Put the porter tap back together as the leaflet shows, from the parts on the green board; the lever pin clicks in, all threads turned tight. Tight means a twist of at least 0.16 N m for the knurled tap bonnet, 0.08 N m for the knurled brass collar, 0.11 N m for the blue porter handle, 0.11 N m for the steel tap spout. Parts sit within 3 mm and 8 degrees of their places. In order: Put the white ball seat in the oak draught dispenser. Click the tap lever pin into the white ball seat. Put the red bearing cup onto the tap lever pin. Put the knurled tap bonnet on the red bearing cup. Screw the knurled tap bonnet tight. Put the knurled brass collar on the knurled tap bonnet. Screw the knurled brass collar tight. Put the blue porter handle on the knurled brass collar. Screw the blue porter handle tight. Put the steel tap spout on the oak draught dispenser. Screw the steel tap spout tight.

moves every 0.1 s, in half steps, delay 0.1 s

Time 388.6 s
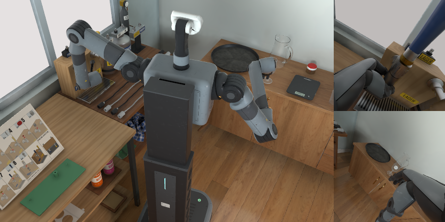C543 R628795625500600500533500594096t517487622i529606623m506607625r482607621e610784521 L378802657508550586599484500000t516465623i524449623m506456571r487460564e401694589

L502498494499466502500i498529481m500500497r500500497
L502498494499450502500t507465482m500500497r500500497
L501498492499440502500
L502496490499438502500m500500498r500499497
L503498491499436502500
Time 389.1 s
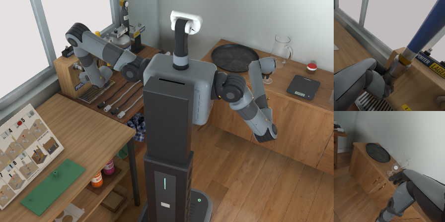C543 R627795625501600499533500594096t517487622i529606623m506607625r482607621e610784521 L377802658474550582591484538000t515463622i524450622m506454566r487460559e399698590

L506498489499434502500
L509498488499434502500i498527483m500502500r500499499
L512496491499434502500
R504500495 L514496492497436501500e503572533
L514498492497444501500e506562530
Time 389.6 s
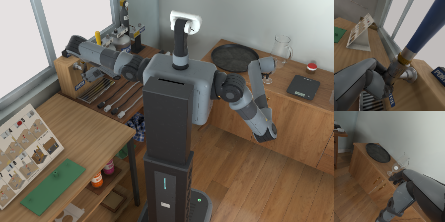C543 R627795625501600500533500594096t517487622i529606623m506607625r482607621e610784521 L375802657433551555555484582000t514462621i524451621m506452565r487458557e395715593

L516498491499454502500
L515496493499472502500
R506502496 L517496494
hold
hold
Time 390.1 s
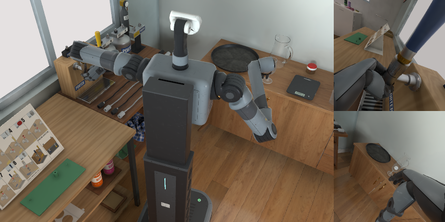C543 R627795625501600499533500594096t517487622i529606623m506607625r482607621e610784521 L374803656422551536532484593000t515463621i524451621m506452564r487458557e397725597

L517496495499496502500t506474488i498520488m500502500r500499500
Lt502491497i499508497m500501500r500499500
L517496495t500501500i500500501m500500501r500501500
Lt500501500i500500499r500501500
L515496495t500501500i500501499
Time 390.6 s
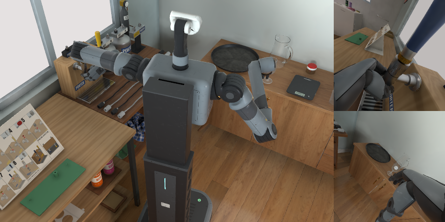C543 R627795625501600500533500594096t517487622i529606623m506607625r482607621e610784521 L375802656421551535531485594000t515465622i524447624m506452565r487458557e397725598

L510496495t500501499i500502498
R502500501 Lt500505500i500496499m500501502r500501502
Lt501513501i501486501m500501504r500501505
Lt502520501i502477501m500501504r500501505
L505498498t502513501i502479500m500501504r500501506
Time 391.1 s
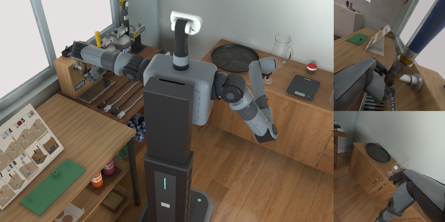C543 R628795624501600500533500594096t517487622i529606623m506607625r482607621e610784521 L376802655421551534531485594014t515475623i525436624m506453568r487459560e397725598

R497500501 L505502493t501505501i501491501m500501504r500500505
L510504489i500500501m500502504r500500504
L525506479m500502503
L536508471m500501502
L545510463i500501500
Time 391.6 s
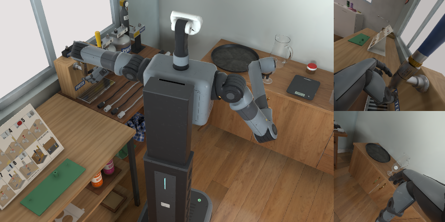C543 R627795625501600500533500594096t517487622i529606623m506607625r482607621e610784521 L381803652421551534531485594028t517484624i526423625m506456574r487460566e397725598

L551512461
R503500499 L552514462
L550514463
L538510471
L523504483
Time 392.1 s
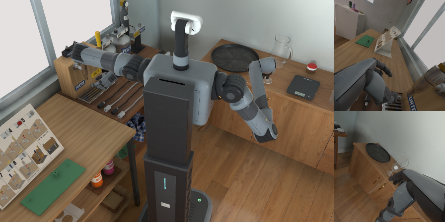C543 R628795625500600500533500594096t517487622i529606623m506607625r482607621e610784521 L394807641421551534531485594028t517484624i526424625m506456574r487460567e396728597

L512502491
L503502497
hold
hold
hold
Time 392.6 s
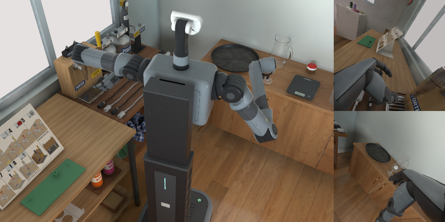C543 R628795625501600500533500594096t517487622i529606623m506607625r482607621e610784521 L396807640421551534531485594028t517484624i526424625m506456574r487460567e397729597

hold
hold
hold
hold
hold
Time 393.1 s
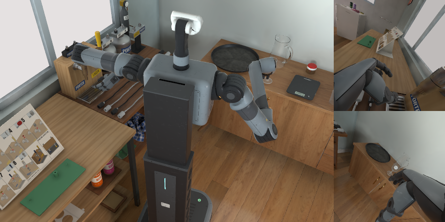C543 R628795625500600500533500594096t517487622i529606623m506607625r482607621e610784521 L396807640421551534531485594028t517484624i526424625m506456574r487460567e397729597

done
